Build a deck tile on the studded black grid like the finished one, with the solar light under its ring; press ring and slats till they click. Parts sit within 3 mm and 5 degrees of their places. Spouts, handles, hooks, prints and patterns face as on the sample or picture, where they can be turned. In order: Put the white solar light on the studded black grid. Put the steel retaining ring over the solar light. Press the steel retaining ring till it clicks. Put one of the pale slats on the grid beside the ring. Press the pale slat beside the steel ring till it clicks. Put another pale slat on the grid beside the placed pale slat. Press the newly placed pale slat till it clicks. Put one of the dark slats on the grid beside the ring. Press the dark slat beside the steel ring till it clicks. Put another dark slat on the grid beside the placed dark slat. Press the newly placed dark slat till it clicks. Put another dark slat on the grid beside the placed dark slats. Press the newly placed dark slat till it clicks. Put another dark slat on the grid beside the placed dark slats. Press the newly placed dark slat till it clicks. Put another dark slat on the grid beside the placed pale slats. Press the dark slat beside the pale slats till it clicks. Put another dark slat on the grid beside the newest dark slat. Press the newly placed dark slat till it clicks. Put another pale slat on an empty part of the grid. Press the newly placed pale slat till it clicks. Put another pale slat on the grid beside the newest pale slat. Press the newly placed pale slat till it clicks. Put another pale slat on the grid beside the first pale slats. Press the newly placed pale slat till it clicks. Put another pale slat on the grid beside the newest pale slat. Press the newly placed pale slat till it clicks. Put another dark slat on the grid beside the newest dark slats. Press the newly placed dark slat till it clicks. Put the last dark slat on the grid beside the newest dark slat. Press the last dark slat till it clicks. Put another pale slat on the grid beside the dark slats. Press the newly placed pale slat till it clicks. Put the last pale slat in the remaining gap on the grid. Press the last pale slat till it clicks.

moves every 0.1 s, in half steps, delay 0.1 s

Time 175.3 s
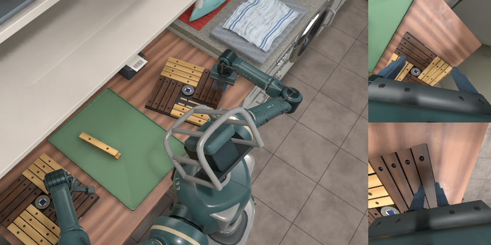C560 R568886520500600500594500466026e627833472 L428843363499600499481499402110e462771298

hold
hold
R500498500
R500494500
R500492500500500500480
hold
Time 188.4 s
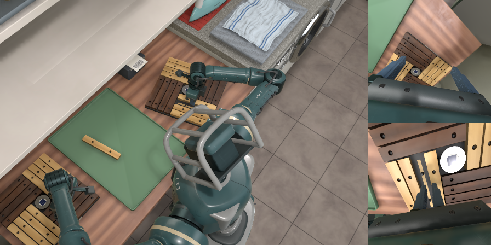C560 R535882497500600500535500594019e612828490 L428843363499600499481499402110e462771298

R403500443500504500500
R400500443500504500500
R401500442499504501500
R403500443499506501500
R403500443e369460518
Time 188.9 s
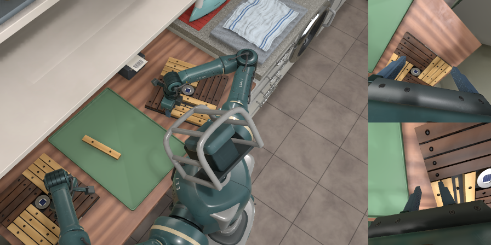C560 R510881482500600500538500592042e584817505 L428843363499600499481499402110e462771298

R403500443500504500500e370460507
R403498443501504501500e376468496
R401500442499504501500e380480486
R401500442499504501500e381484475
R403500443500504500500e386488467
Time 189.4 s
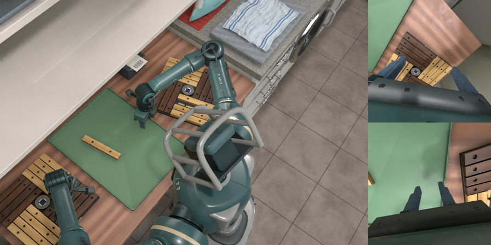C560 R484881467501600500542500591042e550809506 L428843363499600499481499402110e462771298

R401498442501504501500e394490460
R403500443500504503500
R403500443499504501500
R404500445500504500500
R404502445500504500500
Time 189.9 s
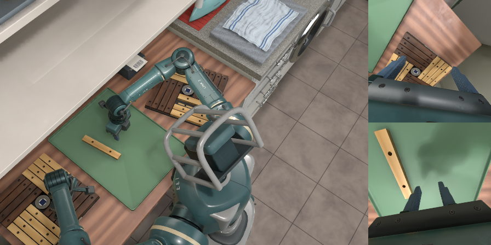C560 R459881452501600500546500589042e522807494 L429843363499600499481499402110e462771298

R414506449500504503500
R439512464500504503500
R467518482
R485514495
hold
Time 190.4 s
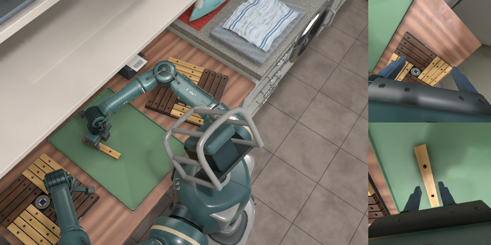C560 R442884442500600500548500588042e505811480 L428843363499600499480499402110e462771298

hold
hold
hold
R501510501
R501522501
R501528501
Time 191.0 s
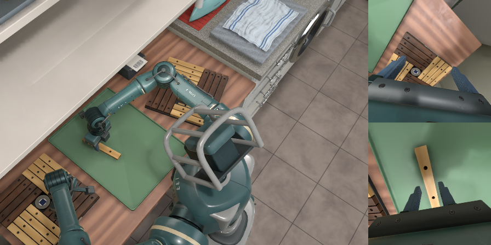C560 R442886442500600500548500588042e505812480 L429843363499600499481499402110e462771298

R501524501500498500500
R500516500
R500508500
hold
hold
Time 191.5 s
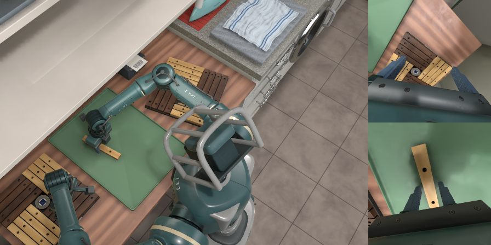C560 R442890443500600500547500588042e504814480 L428843363499600499481499402110e462771298

R500500500500500500460
R500500500500500500460
R500500500500500500462
hold
hold
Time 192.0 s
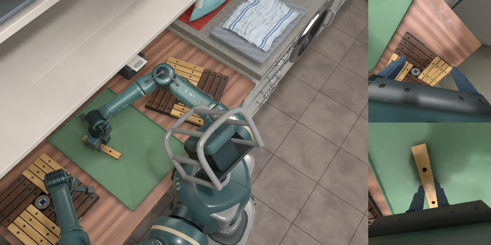C560 R442890443500600500547500588026e504814480 L428843363499600499481499402110e462771298

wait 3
R500486500
R503470500
R515452508
R533448518
R561458533500498500500
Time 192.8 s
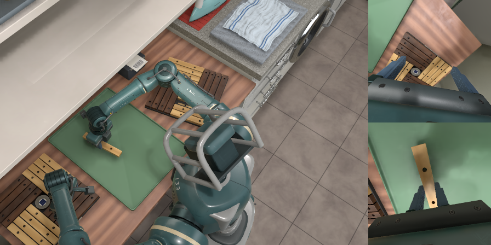C560 R444883444500600500547500588025e506811481 L428843363499600499481499402110e462771298

R585478544499496499500e572474559
R596494550499496499500
R599500553500496500500
R600502554501496499500
R600502554500496497500
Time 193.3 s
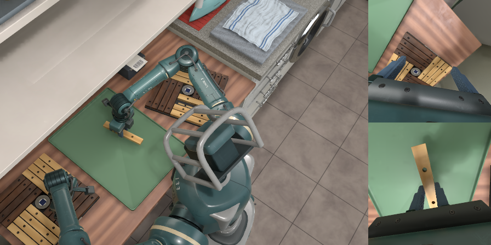C560 R467879456499600500545501590025e525806496 L428843363499600499481499402110e462771298

R599500553500496497500
R600500551500496500500
R602502553501496499500
R599502553501496499500
R599500553500496497500
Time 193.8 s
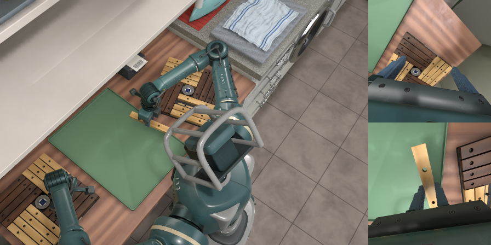C560 R493879469500600500541500591025e554809506 L429843363499600499481499402110e462771298

R600500554499494499500
R602500553
R599502553501496499500
R599502553501496499500
R599502553501496499500e618550441
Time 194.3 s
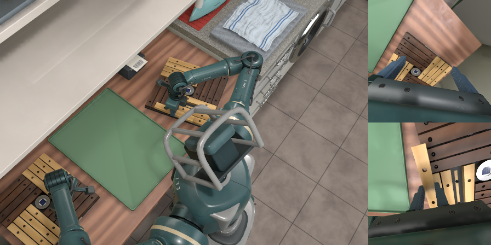C560 R519879483500600500537500593025e589819503 L429843363499600499481499402110e462771298

R595504548500496500500e603552434
R582508544e583544436
R556514530e549522456
R528518518501498499500e523510478
R508514506
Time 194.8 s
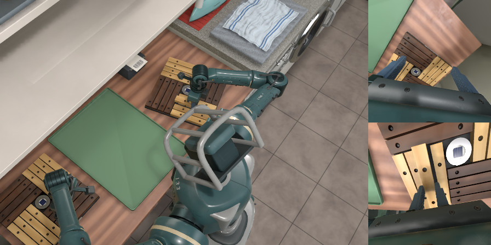C560 R539881494499600500535500594025e614830488 L429843363499600499481499402110e462771298

R501506501
hold
hold
R500504500
R499510501
R499514501
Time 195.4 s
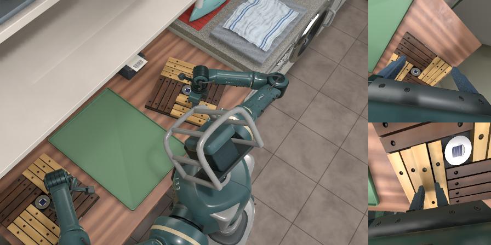C560 R540883494500600500534500594025e615830487 L428843363499600499481499402110e462771298

R499514501
R500514500
R500512500
hold
hold
